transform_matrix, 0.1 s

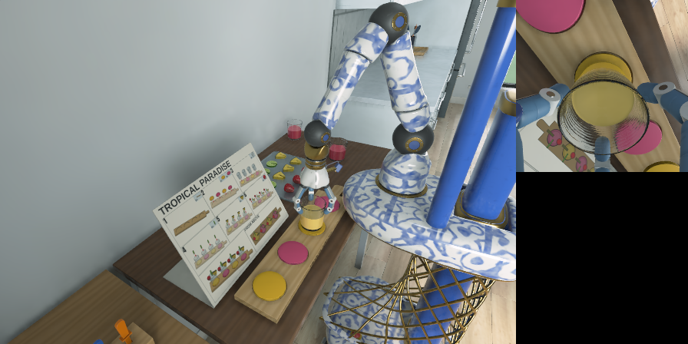R 279 220 105, 0 0 -100, -49 87 0, 75, tips 0 -44 146, 41 24 146, -39 23 147. Base. Camera 2 929 691, 48 -71 -52, -84 -54 -4
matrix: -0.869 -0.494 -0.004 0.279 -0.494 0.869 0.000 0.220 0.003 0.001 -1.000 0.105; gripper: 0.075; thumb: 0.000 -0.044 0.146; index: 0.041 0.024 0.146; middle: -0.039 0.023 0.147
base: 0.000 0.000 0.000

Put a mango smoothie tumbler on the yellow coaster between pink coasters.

matrix: -0.869 -0.494 -0.004 0.279 -0.494 0.869 0.000 0.220 0.003 0.002 -1.000 0.106; gripper: 0.060; thumb: 0.000 -0.032 0.144; index: 0.024 0.016 0.143; middle: -0.023 0.015 0.144
